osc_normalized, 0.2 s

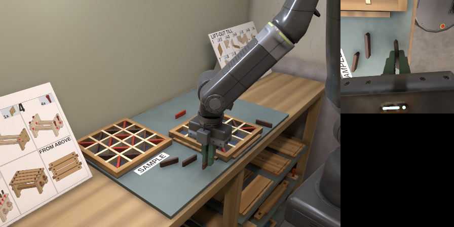R 372 216 60, 0 0 -100, -98 -21 0, 7. Base. Camera -85 767 575, 66 -59 -46, -67 -74 -1

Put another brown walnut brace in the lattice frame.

[0.038, -0.185, 0.086, 0.002, -0.003, 0.112, 1.00, 0.000, 0.000, 0.000]
